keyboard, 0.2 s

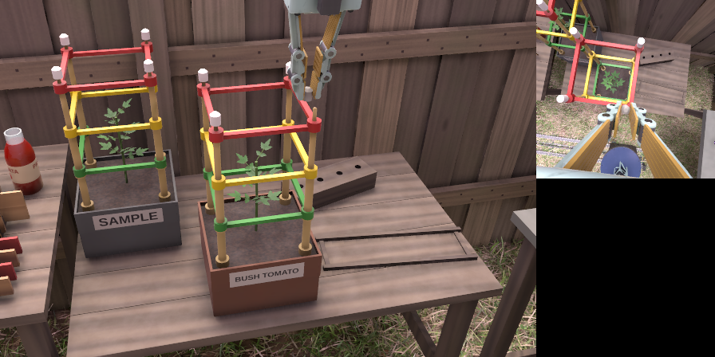R 79 440 913, -4 99 15, 97 0 22, 18. Base. Camera 1000, 1 58 81, 100 -1 0

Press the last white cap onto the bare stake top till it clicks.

> d9 f1 w9 x18
